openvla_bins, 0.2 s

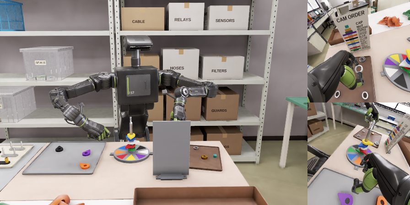R -295 199 1350, 3 80 60, 100 -1 -4, 31, tips 16 15 107, 16 78 108, 6 44 74, -10 41 65, -22 39 60. L 91 145 1354, -37 91 18, -17 -26 95, 13, tips 17 -27 107, 17 -65 108, 6 -45 63, -10 -42 56, -22 -42 51. Base. Camera 642, 0 -96 -26

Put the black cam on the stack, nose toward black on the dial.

94 133 137 129 123 127 82 128 128 128 128 128 128 128 128 128 128 128 128 128 128 128 101 114 123 128 136 130 0 128 128 128 128 128 128 128 128 128 128 128 128 128 128 128 128 128 128
